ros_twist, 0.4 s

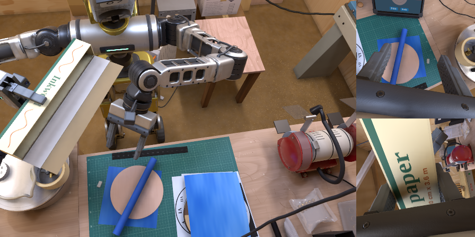R 383 -182 444, 53 85 0, -1 0 -100, 51. L 498 -7 370, 56 -37 -74, -55 -84 0, 70. Camera 732 46 1043, -40 14 -90, 18 98 8

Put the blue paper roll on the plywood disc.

right_twist: {linear: {x: 0.046, y: 0.067, z: -0.021}, angular: {x: 0.02, y: 0.00, z: 0.00}}
right_gripper: {position: 0.048}
left_twist: {linear: {x: -0.104, y: 0.015, z: 0.190}, angular: {x: -0.04, y: -0.07, z: 0.03}}
left_gripper: {position: 0.077}
